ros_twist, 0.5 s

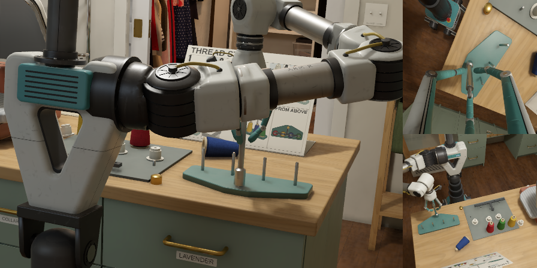R 417 -238 1034, 0 0 -100, 100 -7 0, 24, tips 0 -19 199, 16 9 199, -16 9 199. Base. Camera -1018 -604 1414, 92 30 -25, 32 -94 6

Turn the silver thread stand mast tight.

twist: {linear: {x: -0.001, y: 0.000, z: -0.001}, angular: {x: 0.00, y: 0.00, z: 0.10}}
gripper: {position: 0.020}
thumb: {thumb_x: 0.000, thumb_y: 0.005, thumb_z: 0.000}
index: {index_x: -0.005, index_y: -0.002, index_z: 0.000}
middle: {middle_x: 0.004, middle_y: -0.003, middle_z: 0.000}
cmd_vel: {linear: {x: 0.000, y: 0.000}, angular: {z: 0.000}}
